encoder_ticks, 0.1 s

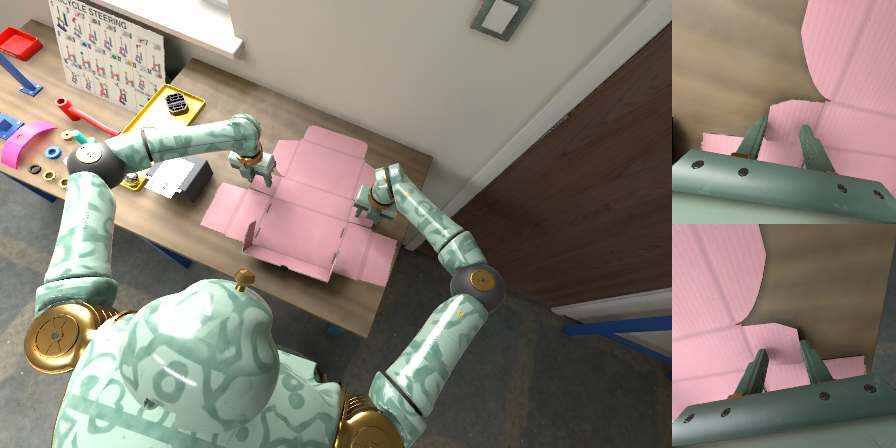R joints 113 30 -109 82 -103 86 -155, 604 -161 803, -1 7 -100, -1 -100 -7, 45. L joints 108 32 -102 82 123 -91 76, 605 169 803, 0 -9 -100, 1 -100 9, 46. Torso joints 182. Base. Camera 208 -102 1641, 38 2 -93, 30 -95 10
3332,2384,803,2978,872,3021,282,45,3276,2415,893,2985,3447,1018,2916,46,182,0,0,2048

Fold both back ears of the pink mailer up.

3337,2395,827,2980,901,3021,263,44,3282,2424,914,2990,3474,1023,2905,44,182,0,0,2048
